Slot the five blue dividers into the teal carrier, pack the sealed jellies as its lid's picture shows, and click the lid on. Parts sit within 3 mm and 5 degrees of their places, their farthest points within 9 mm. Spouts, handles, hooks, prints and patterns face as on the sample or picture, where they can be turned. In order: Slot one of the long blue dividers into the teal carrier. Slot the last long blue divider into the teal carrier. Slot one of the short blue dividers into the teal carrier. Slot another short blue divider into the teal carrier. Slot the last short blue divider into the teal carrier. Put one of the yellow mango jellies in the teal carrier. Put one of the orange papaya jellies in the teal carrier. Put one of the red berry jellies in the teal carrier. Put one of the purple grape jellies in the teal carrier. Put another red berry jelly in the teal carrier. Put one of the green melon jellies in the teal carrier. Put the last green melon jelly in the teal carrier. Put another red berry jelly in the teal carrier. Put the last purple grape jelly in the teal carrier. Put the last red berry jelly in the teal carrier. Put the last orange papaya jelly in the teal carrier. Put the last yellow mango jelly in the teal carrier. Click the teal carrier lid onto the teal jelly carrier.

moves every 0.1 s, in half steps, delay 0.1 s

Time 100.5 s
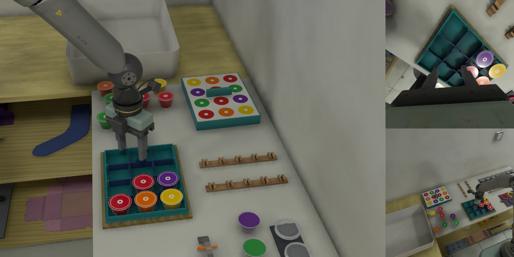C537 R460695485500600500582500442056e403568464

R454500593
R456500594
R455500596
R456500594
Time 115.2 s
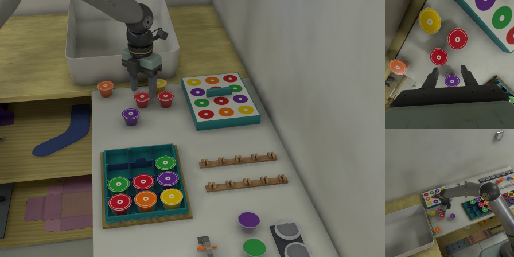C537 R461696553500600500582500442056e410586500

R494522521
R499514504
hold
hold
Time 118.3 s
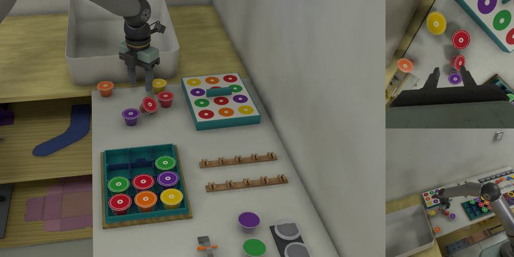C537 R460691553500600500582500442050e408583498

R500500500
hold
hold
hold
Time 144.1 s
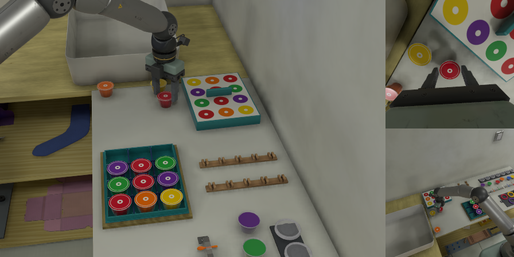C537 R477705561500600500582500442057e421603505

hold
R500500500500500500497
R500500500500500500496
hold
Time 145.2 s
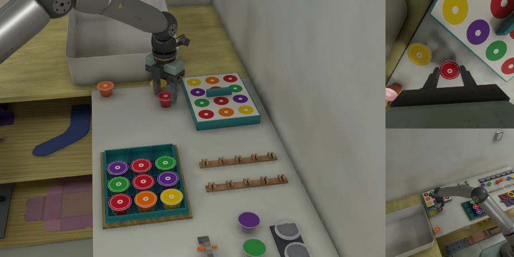C537 R477705561500600500582500442051e421603505

R499444487
R501428473
R501440444
R500466415
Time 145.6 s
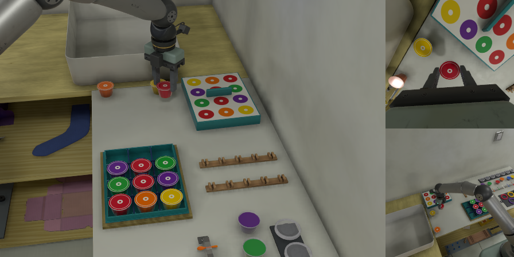C537 R478692557500600500582500442051e418596502

R503486399
R501494399
R501500399
R501500399
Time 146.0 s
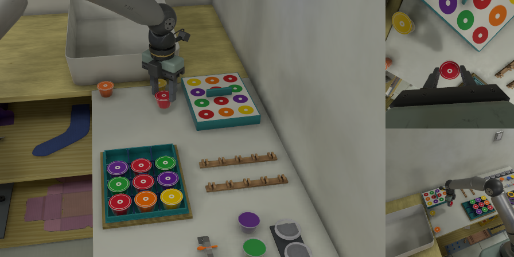C537 R478689532500600500582500442051e415583486

R503498399
R503498399
R501504399
R501514405
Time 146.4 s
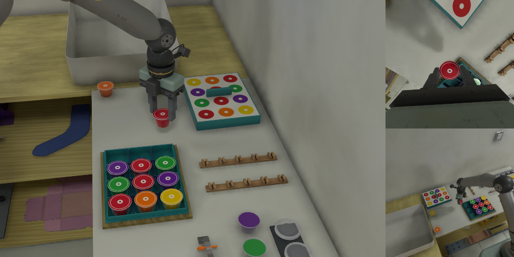C537 R478689513500600501582500442051e414579478

R502532426
R502548449
R501556475
R500550492
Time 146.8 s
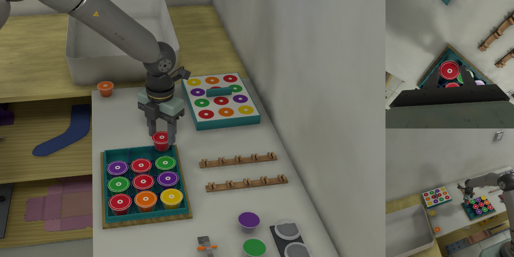C537 R478697498500600501582500442051e415579471

R500534500
R500518500
R500508500
hold
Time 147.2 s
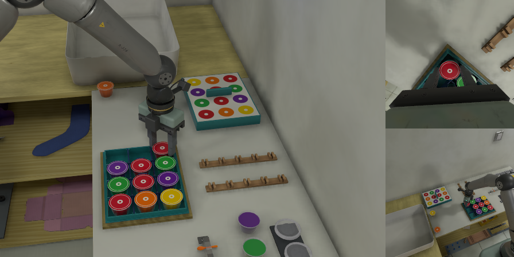C537 R478704498500600500582500442051e419582471

hold
R499500502500500500506
hold
hold
hold
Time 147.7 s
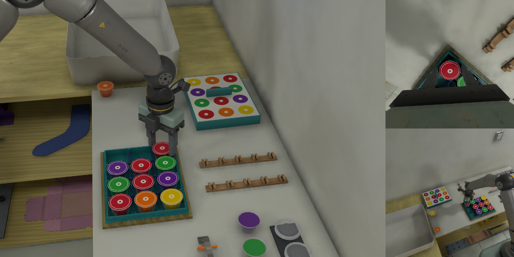C537 R478704498500600500582500442057e419582471

R501492498
R501476498
R489462516
R471456546
R456466571
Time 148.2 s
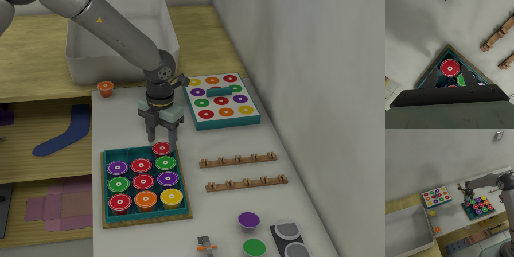C537 R477699499500600500582500442057e416580471

R448482585
R444496591
R441500594
R442500592
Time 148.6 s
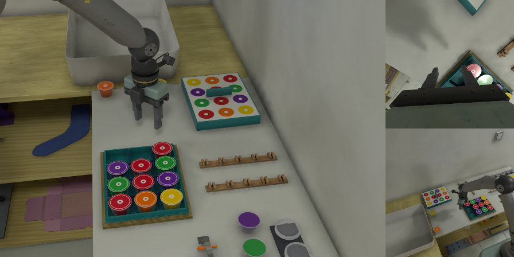C537 R467695516500600500582500442057e410576479

R442500592
R442500592
R442500592
R442498592
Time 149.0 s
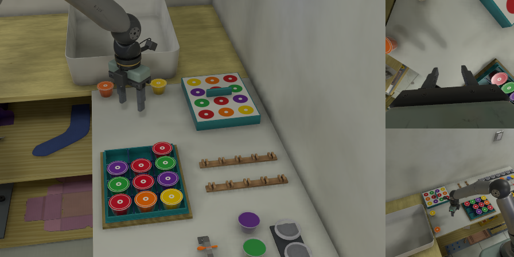C537 R454695537500600500582500442057e405576489

R442500592
R444502592
R444502592
R445504587
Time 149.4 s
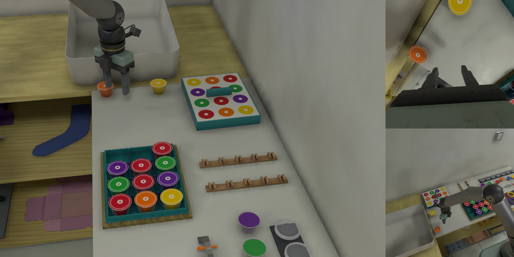C537 R441695557500600500582500442057e401579500

R450514578
R463522558
R481524530
R495518509
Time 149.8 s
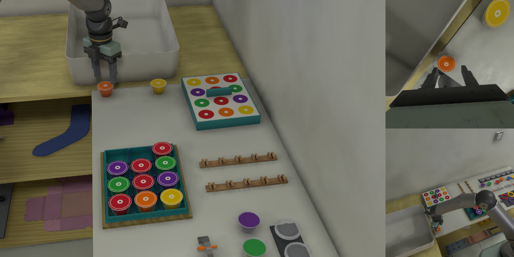C537 R430698574500600500582500442057e397583510

hold
hold
hold
R500512500
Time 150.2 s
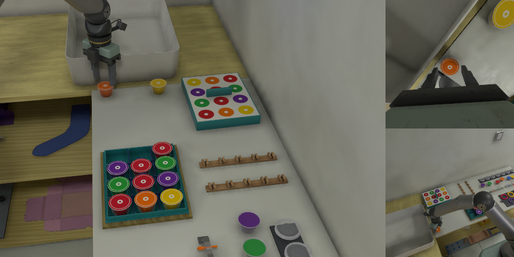C537 R430700575500600500582500442057e398585512

R498524499
R498526499
R500520500
R500512500
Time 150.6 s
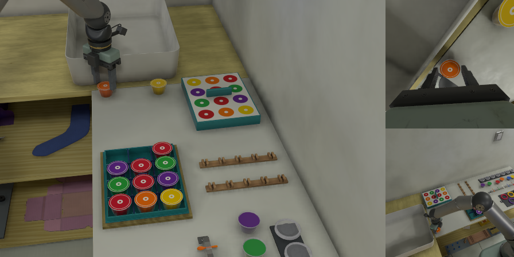C537 R430704575500600500582500442057e398587513

R500504500
hold
hold
R500500500500500500497
hold
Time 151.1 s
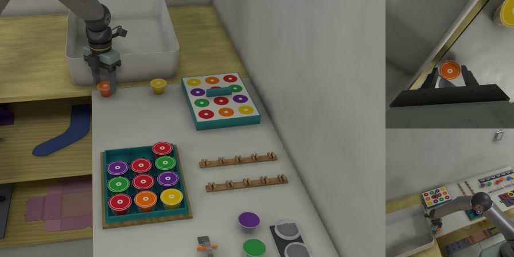C537 R430705575500600500582500442056e399587514

R500500500500500500497
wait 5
R500500500500500500497
R500496500500500500496
R500482500500500500509
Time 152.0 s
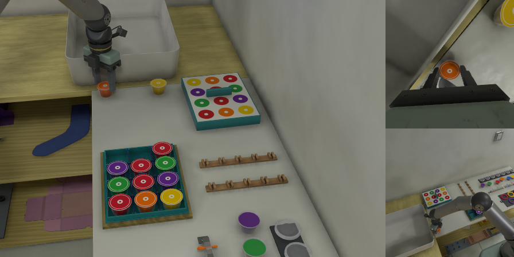C537 R430705575500600500582500442051e399587514

R501462496
R509438482
R516426463
R529446433
